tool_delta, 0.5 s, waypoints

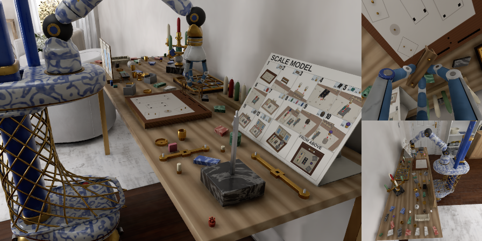R 52 340 1165, -2 100 -1, 66 2 75, 25, tips 0 -22 147, 17 11 146, -17 11 146. Base. Camera 1231, 0 40 92, 100 0 0

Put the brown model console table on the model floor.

R541526501501500540485t500512495i498492498m502492498 B500500500
